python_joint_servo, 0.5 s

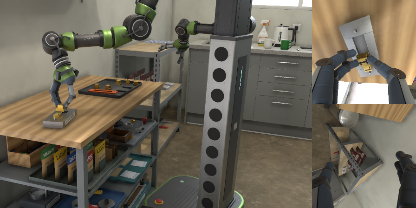R joints -3 -34 125 -32 -82 -14, 370 -295 167, 75 -19 -63, 61 59 54, 126, tips 0 -75 146, 12 74 147, -12 74 147. L joints 53 18 67 -27 -107 -49, 331 619 73, 10 5 -99, -99 -9 -10, 19, tips 0 15 146, 12 -25 147, -12 -16 145. Torso joints 789. Base. Camera -626 1486 450, 50 -82 -28, -85 -53 4
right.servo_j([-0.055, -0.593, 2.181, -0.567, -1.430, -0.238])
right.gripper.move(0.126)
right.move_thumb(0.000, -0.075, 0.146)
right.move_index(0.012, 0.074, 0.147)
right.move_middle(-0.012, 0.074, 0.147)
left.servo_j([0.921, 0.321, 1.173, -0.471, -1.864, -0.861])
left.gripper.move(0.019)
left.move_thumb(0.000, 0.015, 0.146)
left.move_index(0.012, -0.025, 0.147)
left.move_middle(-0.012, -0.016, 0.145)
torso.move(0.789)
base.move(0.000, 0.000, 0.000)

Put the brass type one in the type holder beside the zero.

left.servo_j([0.917, 0.333, 1.109, -0.470, -1.817, -0.830])
left.gripper.move(0.003)
left.move_thumb(0.000, 0.008, 0.144)
left.move_middle(-0.012, -0.007, 0.142)
